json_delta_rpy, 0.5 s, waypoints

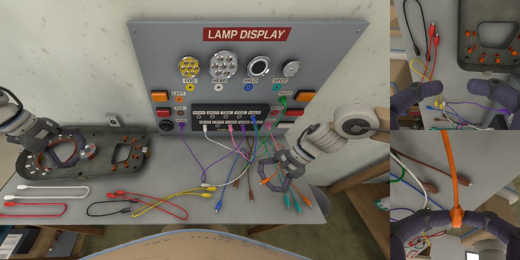R 285 -243 947, -19 44 -88, -90 -43 -2, 9, tips 0 -11 128, 0 15 130. L 323 351 1070, 4 -29 -95, 99 12 0, 26, tips 0 22 130, 0 -21 130. Base. Head 0 50. Camera 93 0 1470, 64 0 -77, 0 -100 0

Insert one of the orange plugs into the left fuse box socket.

{"right": {"position": {"x": 46.6, "y": 78.6, "z": 13.4}, "rotation": {"roll": -0.6, "pitch": -0.5, "yaw": -38.2}, "grip": 0.00, "thumb": {"thumb_x": 0.0, "thumb_y": 13.9, "thumb_z": -9.5}, "index": {"index_x": 0.0, "index_y": -25.0, "index_z": -18.0}}, "left": {"position": {"x": -0.1, "y": 0.2, "z": -0.1}, "thumb": {"thumb_x": 0.0, "thumb_y": 0.2, "thumb_z": 0.0}, "index": {"index_x": 0.0, "index_y": -0.2, "index_z": 0.0}}}
